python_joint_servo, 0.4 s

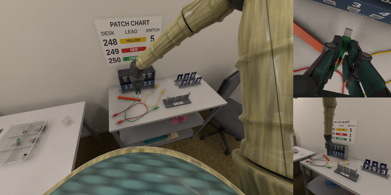R joints 131 0 41 106 -58 -37 56, 684 131 79, 17 8 -98, 33 -94 -2, 13. Torso joints 562. Camera 130 9 610, 68 6 -73, 10 -100 0
arm.servo_j([2.294, 0.008, 0.722, 1.844, -1.013, -0.638, 0.983])
arm.gripper.move(0.013)
torso.move(0.562)

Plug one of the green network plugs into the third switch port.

arm.servo_j([2.281, 0.005, 0.723, 1.829, -1.015, -0.638, 0.981])
arm.gripper.move(0.000)
